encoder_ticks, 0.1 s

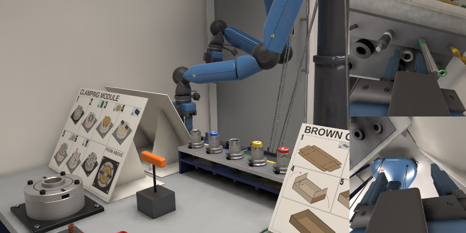R joints -8 -16 136 0 -109 -3, 347 -175 234, 18 3 -98, 20 -98 1, 94. L joints -22 14 70 0 -84 60, 486 55 55, 0 0 -100, 62 -78 0, 35. Torso joints 784. Base. Camera 557 1497 427, -2 -98 -21, -100 3 -5
1952,1864,3591,2050,809,2010,94,1803,2209,2847,2049,1087,2732,35,784,0,0,2048

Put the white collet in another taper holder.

1952,1864,3591,2051,810,2010,94,1803,2213,2829,2049,1102,2732,0,784,0,0,2048
